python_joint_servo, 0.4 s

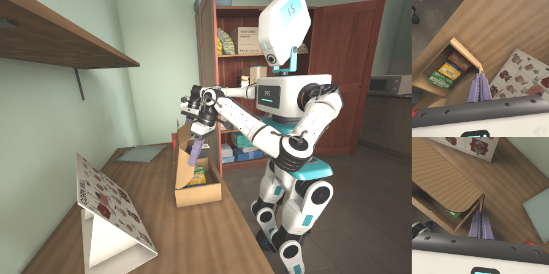R joints 90 43 -84 104 -103 81 29, 544 -159 995, 35 10 -93, 52 -85 11, 2. L joints 63 35 -48 104 59 -102 19, 542 168 992, 35 -10 -93, 53 84 10, 2. Torso joints 375. Base. Camera 595 823 1296, -16 -94 -30, -98 19 -6
right.servo_j([1.578, 0.742, -1.465, 1.807, -1.806, 1.415, 0.505])
right.gripper.move(0.002)
left.servo_j([1.097, 0.608, -0.831, 1.822, 1.022, -1.781, 0.324])
left.gripper.move(0.002)
torso.move(0.375)
base.move(0.000, 0.000, 0.000)

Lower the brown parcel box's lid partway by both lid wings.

right.servo_j([1.555, 0.689, -1.495, 1.967, -1.995, 1.474, 1.133])
right.gripper.move(0.000)
left.servo_j([1.077, 0.575, -0.921, 1.979, 0.869, -1.817, 0.896])
left.gripper.move(0.000)
torso.move(0.374)
